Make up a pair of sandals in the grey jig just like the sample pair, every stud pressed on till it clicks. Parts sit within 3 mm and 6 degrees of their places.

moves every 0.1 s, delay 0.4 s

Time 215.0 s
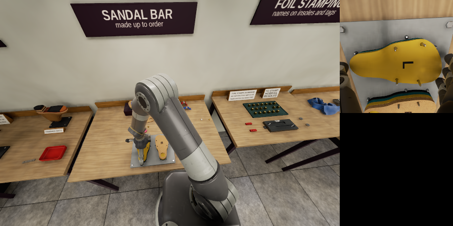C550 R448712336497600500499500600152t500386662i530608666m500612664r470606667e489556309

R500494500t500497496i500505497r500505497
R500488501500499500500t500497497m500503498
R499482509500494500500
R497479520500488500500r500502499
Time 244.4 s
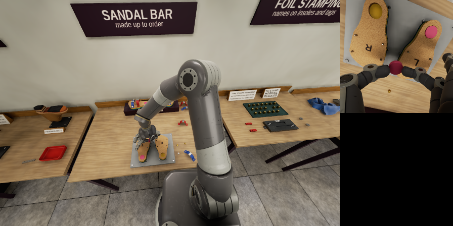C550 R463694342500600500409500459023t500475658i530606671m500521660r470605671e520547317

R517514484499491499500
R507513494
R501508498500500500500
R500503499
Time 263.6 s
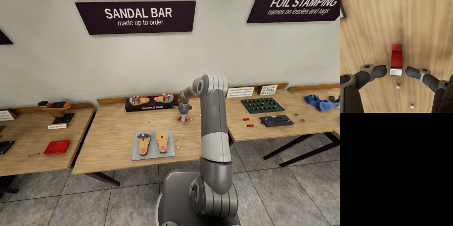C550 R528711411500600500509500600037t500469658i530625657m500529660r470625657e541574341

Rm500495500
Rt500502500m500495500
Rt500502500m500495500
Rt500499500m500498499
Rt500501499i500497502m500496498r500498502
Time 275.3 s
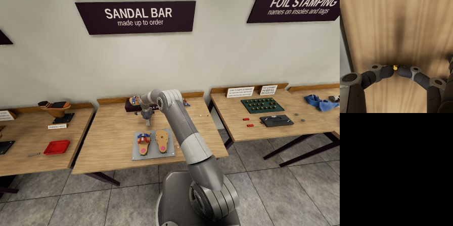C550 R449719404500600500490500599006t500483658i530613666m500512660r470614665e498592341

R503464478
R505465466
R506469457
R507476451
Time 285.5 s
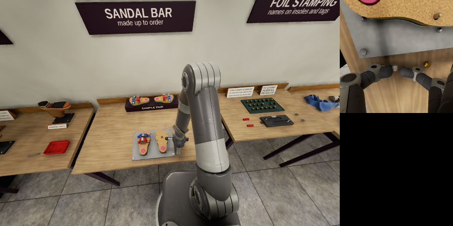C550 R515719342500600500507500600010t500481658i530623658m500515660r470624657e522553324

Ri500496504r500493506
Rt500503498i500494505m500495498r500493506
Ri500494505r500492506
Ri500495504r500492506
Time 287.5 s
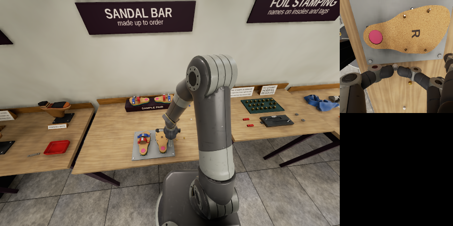C549 R498699348500600500502500600006t500482658i530608669m500512660r470606671e523542311

R452498516500495500500
R458504514500496501500
R466510512501497501500
R480512507
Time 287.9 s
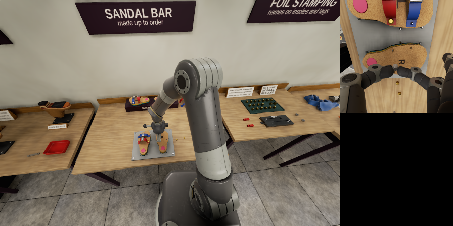C550 R476694355500600500496500600006t500482658i530606671m500512660r470606671e515545312

R492511503
R499507501
R501502500
hold
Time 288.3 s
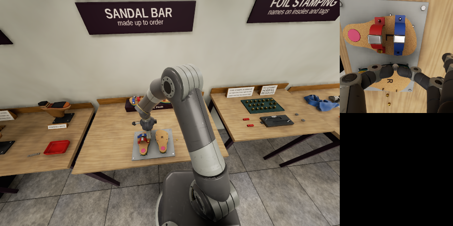C550 R458696361500600500490500599006t500482658i530605671m500512660r470606671e505552317

hold
hold
hold
R501500500
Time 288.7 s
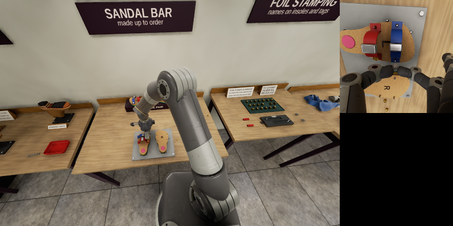C550 R455699362500600500490500599006t500482658i530605671m500512660r470606671e503555319

hold
hold
hold
R500506500
R500511500
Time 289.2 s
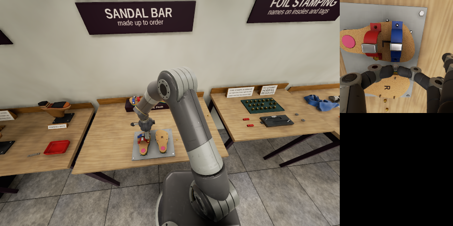C550 R456699362500600500490500599006t500482658i530605671m500512660r470606671e504555319

R500513500
R500511500
R500509499
R500506500
R500506500
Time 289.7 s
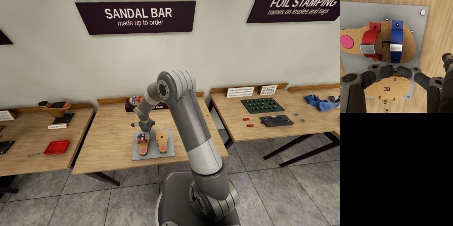C550 R456701362500600500490500599006t500482658i530605671m500512660r470606671e503556320

R500506500
hold
hold
hold
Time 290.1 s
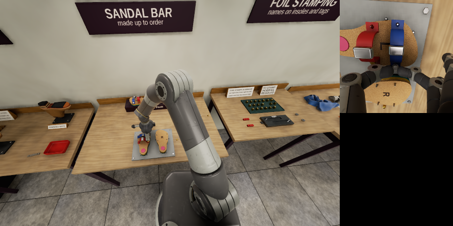C550 R456705362500600500490500599006t500482658i530605671m500512660r470606671e501558321

hold
Rt500502499m500497498
Rt500501500m500499500
Rt500499500m500501500
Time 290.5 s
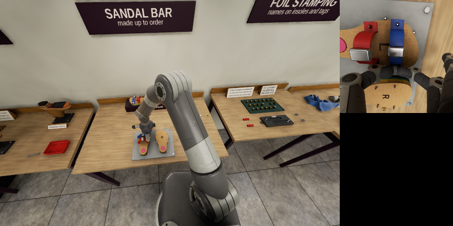C550 R456707362500600500490500599006t500482658i530605671m500512660r470606671e501559322

Rt500498500m500502500
Rt500496500m500504500
Rt500498500i500508495m500505500r500508495
Ri500513491r500513491
Ri500515489r500514490
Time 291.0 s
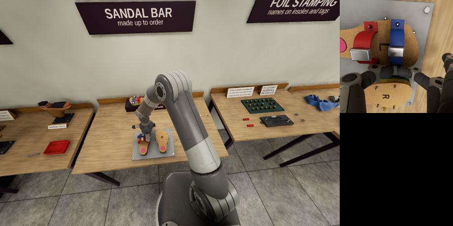C550 R456707362500600500490500599006t500482658i530605671m500512660r470606671e501559322

Ri500512491r500511491
R501497499i500508494r500507494
R501493499t500505500i500505496m500495500r500505496
Rt500506500
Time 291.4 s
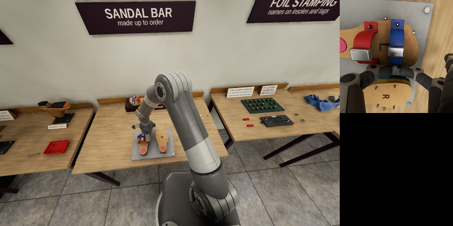C550 R456707362500600500490500599013t500480658i530611667m500516660r470612667e501559322

Ri500501499m500495500
Rt500504500m500495500
Rt500504500m500495500
Rt500504500m500495500
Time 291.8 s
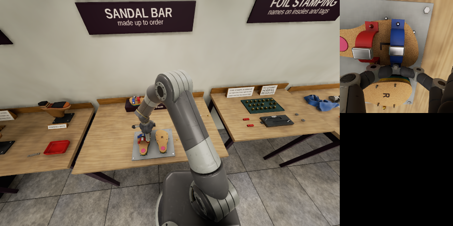C550 R456705362500600500490499599013t500480658i530624658m500516660r470624658e501558321

Rt500504500
R500504499t500500499m500498499
R500508499t500502498i500497503m500496497r500497502
R501510499i500495505r500495504e500507507
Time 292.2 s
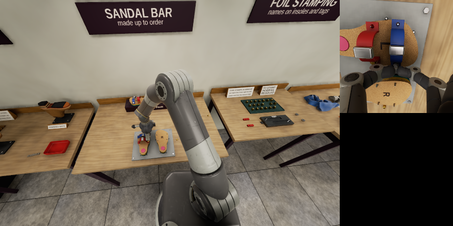C550 R456705362500600500490500599001t500486658i530625657m500510660r470625657e501558321

R501514499i500493506m500495498r500494505e500509508
R501516499t500502500i500493506r500492506e496510507
R501518498i500496503r500492506e494511506
R501518498499499499500i500498501r500492506e494511506
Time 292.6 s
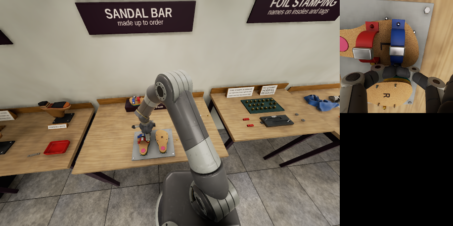C549 R456706362500600500490500599000t500488657i530624657m500508660r470624658e501559322

Ri500499501r500492505e495510505
Ri500496502r500493505
Ri500495503r500495503
hold
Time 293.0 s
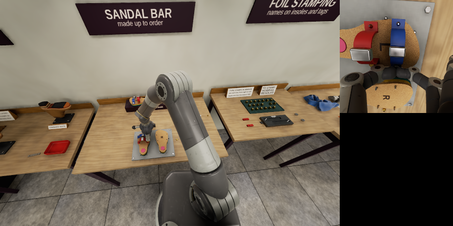C549 R455708362499600501490499599000t500489654i530616665m500508656r470615664e501560324

R501513498i500495503r500498501
R500509498m500496503
R500502499t500499503i500501499m500499503r500505497
R501496500t500495504i500511492m500505504r500513491
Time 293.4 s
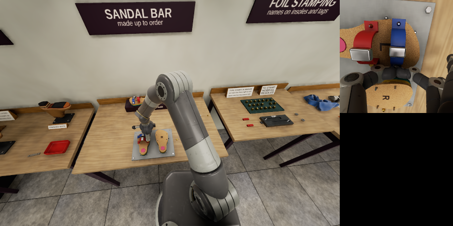C549 R455708362499600501489499599000t500489653i530611667m500508655r470607670e501560324

R503491500t500487504i500517488m500515503r500516489
R508488500500501500500t500488503i500514489r500514489
R523491499500503500500t500491500r500508493
R538497498500504500500
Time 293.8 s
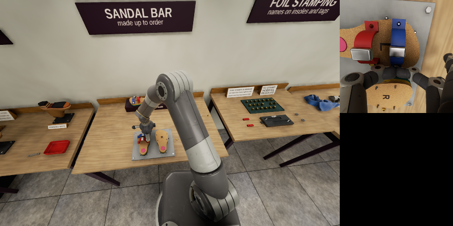C549 R456707362500600500489500599000t500489655i530607670m500507657r470606670e502559323

R548500498500504500500t500498499i500503497
R552500498500504500500t500499500i500503497r500503497
R552500497499505500500i500503497r500503497
R552500497499505500500r500503497
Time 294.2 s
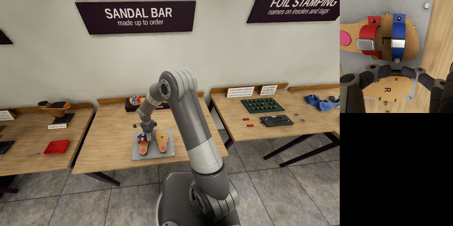C550 R461703362500600500491500600020t500477659i530621660m500521660r470621660e506556321

R552500498500505500500i500503497r500503497
R551501498500505499500i500503497r500506494
R547501498500504499500i500503497
R541503498499503500500r500507494
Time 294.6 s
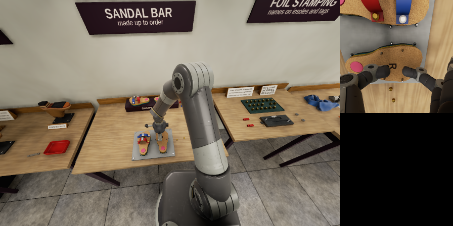C550 R482703360500600500498500600024t500475658i530619662m500522660r470619662e516550320

R529505498499503500500i500505496
R516507499i500506495r500503497
R505505500r500503497
Ri500505496
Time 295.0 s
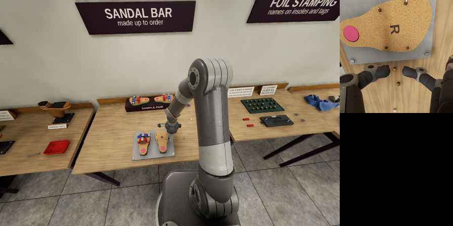C550 R505703359500600500505500600024t500475658i530616664m500522660r470618662e528547318

R500500500i500505496r500505496
Ri500505496
R500501500i500504496r500503497
R499505500
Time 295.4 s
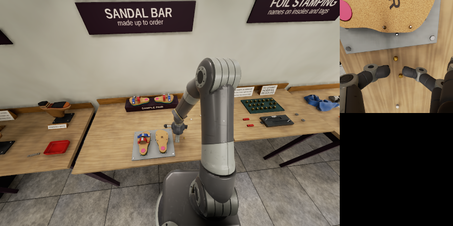C550 R513706359500600499507501600024t500475658i530618663m500522660r470621660e532548319

R499511500501500500500i500503497
R500516500i500503497
R500519500
R500520500
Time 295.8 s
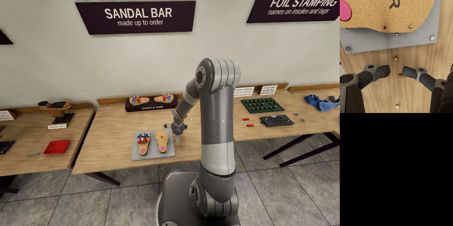C550 R513706359500600499507501600024t500475658i530622659m500522660r470625657e532548320

R500518500i500503497
R500514500
R500511500
R500506500i500503497
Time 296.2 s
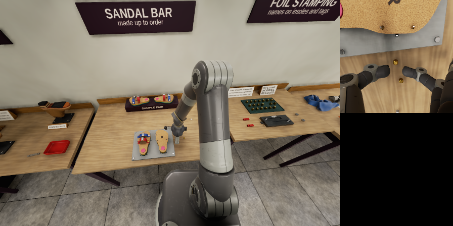C550 R513712359500600500507500600024t500475658i530621661m500522660r470625657e530552324

hold
Ri500503497
Rt500504500i500506494m500495500
Rt500505500
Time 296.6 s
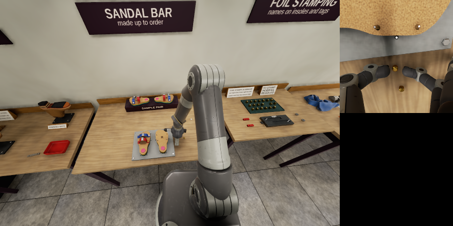C550 R513719359500600500507500600024t500475658i530619662m500522660r470625657e527557328

Rm500495500
Rt500504500m500495500
Rt500503500m500495500
Rt500503500m500495500
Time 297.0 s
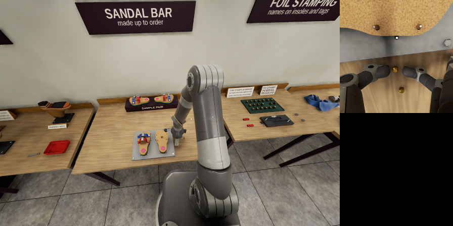C550 R513719359500600500507500600022t500476658i530618663m500522660r470625657e527557329

Rt500504500m500495500
Rt500504500m500495500
Rt500504500m500495500
Rt500501499i500505496m500497498r500498502
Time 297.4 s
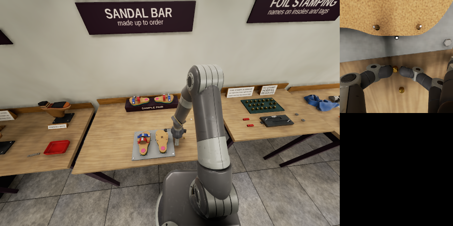C550 R513719359500600500507500600011t500481658i530619662m500515660r470625657e527557329

Rt500502498i500502499m500496497r500493506
Ri500498501
Rt500504498i500495504m500494498r500492506
Ri500493505r500492506
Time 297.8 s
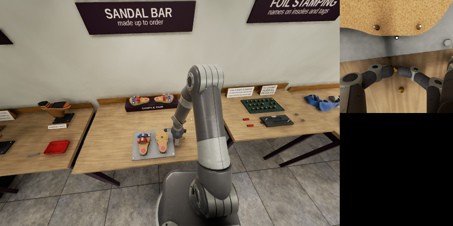C550 R513719359500600500507500600005t500483659i530619662m500512661r470625657e527557328

Ri500492506r500492506
R500500500i500494504r500492505
R500496500i500495503r500494504
R500489499
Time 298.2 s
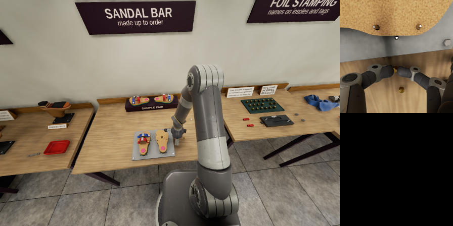C550 R513719359500600500507500600005t500483658i530618663m500511660r470618662e527557328

R497480499i500496502m500495497r500497502
R492472499
R480467497499498500500
R469465495e495480477
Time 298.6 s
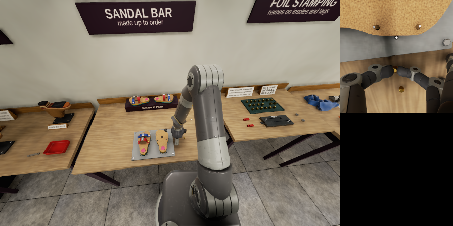C550 R513719359500600500507500600005t500483659i530610668m500511661r470609669e527556328

R460469494500497500500e488484479
R455475494500497500500e484490483
R452481493500497500500e482495488
R451484492499497500500
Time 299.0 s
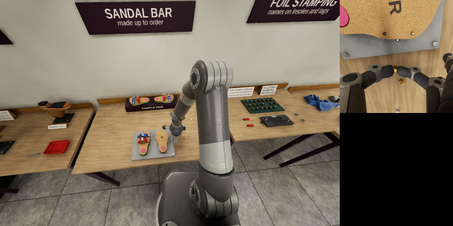C550 R508707358500600500506500600005t500483659i530606670m500511661r470606670e528549320

R450487493499496500500
R450490493500496500500
R450493492500497500500
R449494492500497500500
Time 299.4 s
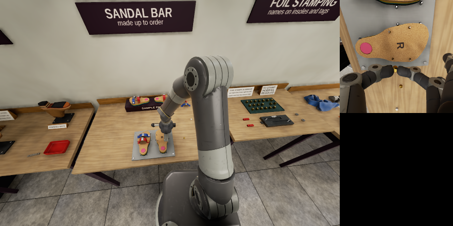C550 R489695355500600501502499600005t500483659i530606670m500511661r470606671e522543312

R449496493500496501500
R449498493500496501500
R451504492500497501500
R455509493500497501500
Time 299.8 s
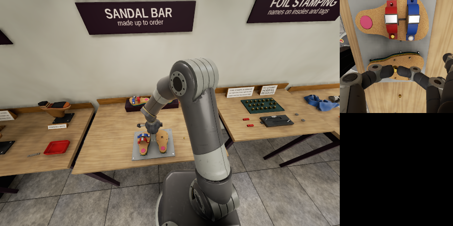C550 R464690352501600500496500600005t500483659i530606670m500511661r470606671e509545310

R470515495
R485518498501499500500
R496516500
R499511500
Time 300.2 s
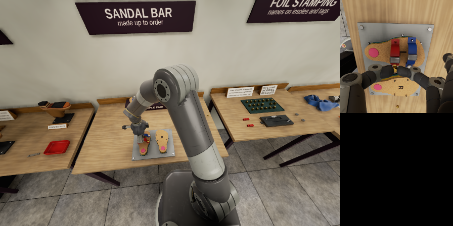C550 R442691348500600500491500600005t500483659i530606670m500511661r470606671e498551311

R500506500
hold
hold
hold
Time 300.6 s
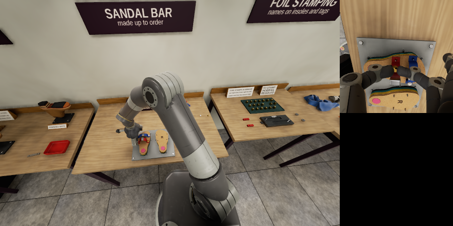C550 R436697347501600500489500599005t500483659i530606670m500511661r470606671e493555312

R501506500
R501511500499499500500
R501513501
R500511501
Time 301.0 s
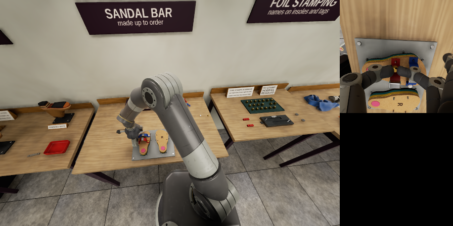C550 R436699347500600501490499599005t500483659i530606670m500511661r470606671e492556313

R501509500
R500506499
R500506500
R500506500
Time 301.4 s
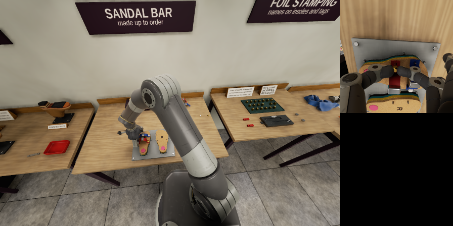C550 R436703348500600500489500599005t500483659i530606670m500511661r470606671e491559315

hold
hold
hold
Rt500502499
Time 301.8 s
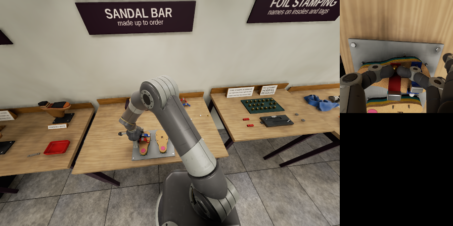C550 R436707348500600500489500599005t500483659i530606670m500511661r470606671e490561316

Rt500501499m500498499
Rt500499500m500501500
Rt500498500m500503500
Rt500496500m500504500
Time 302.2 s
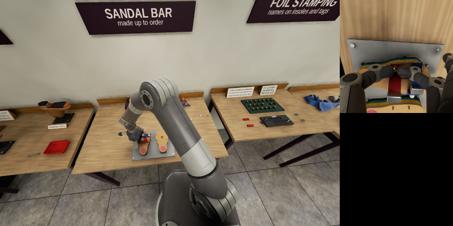C550 R436707348500600500489500599005t500483659i530606670m500511661r470606671e489561316

Ri500506496m500507500r500506496
Rt500499499i500512492m500505499r500512492
Ri500514490r500514490
Ri500511492r500512491
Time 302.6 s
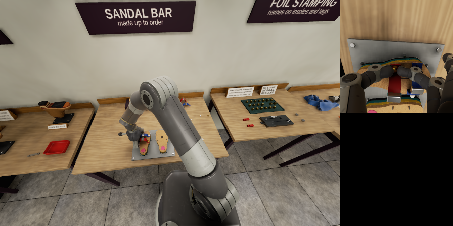C550 R436707348500600500489500599007t500482659i530606670m500512661r470606671e490561316

R501496499i500508494r500507494
R501493498t500505500i500505496m500496500r500505496
Rm500495500
R500498500t500505500
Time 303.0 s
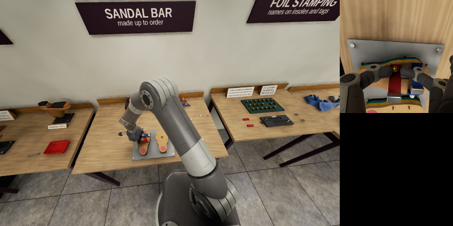C550 R436707348500600500489500599015t500480658i530618662m500518660r470618662e490561316

Rt500504500m500495500
Rt500503500i500503497m500495500
Rt500503500m500495500
Rt500504500m500495500
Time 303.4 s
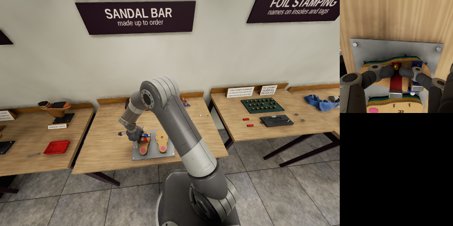C550 R436705347500600500489500599008t500483658i530622659m500514660r470625657e490560315

Rt500504500m500497500
Rt500500499m500498499
R500504499t500502499i500501499m500496498r500497503
R501508499i500499501r500495504
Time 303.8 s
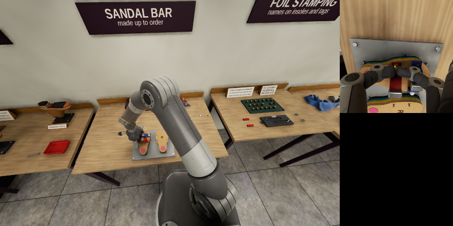C550 R436705347500600500489500599000t500487658i530621660m500509660r470625657e490560315

R501511499t500502499i500498502r500494505
R502514499t500502499i500497502m500496498r500494505
R502517499i500496503r500492506
R502519499r500492506
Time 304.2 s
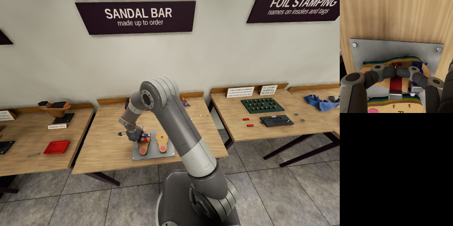C550 R436706347500600500489500599000t500488658i530620661m500508660r470623658e490560316

R503518499i500494504
Rr500495503
hold
R503517498i500495503r500497502
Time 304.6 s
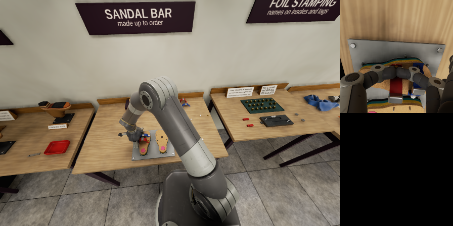C549 R435708348500600500489500599000t500489654i530616664m500508656r470615665e488561316

R502516498i500495503r500496502
R502513499
R502509499m500496503r500498501
R501502500t500499503i500503498m500499503r500505497e503501503
R501495500t500495504i500512492m500505504r500513491e506497502
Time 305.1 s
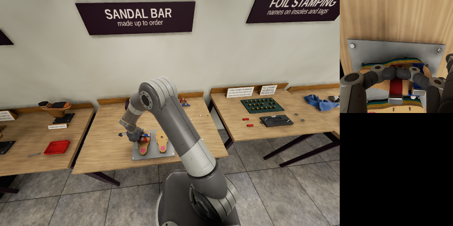C549 R435708348499600501489499599000t500489653i530609669m500508655r470608669e488561316

R501489500t500487504i500516489m500515503r500517487
R500483500t500488502i500514489
R500481500r500508494
R502481501
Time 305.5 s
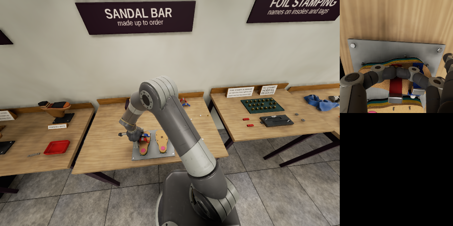C549 R436707347500600500489500599000t500489655i530607670m500507657r470606670e490561316

R509479505r500502499
R517477510t500499500
R531485518
R542495524
